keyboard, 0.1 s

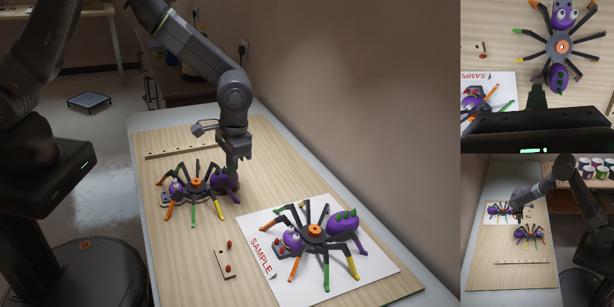R 15 489 610, 0 100 0, -43 0 90, 0. Base. Camera 1399, 1 57 82, 100 -2 0

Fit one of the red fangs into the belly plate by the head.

> a1 f1 s25 q2 z25
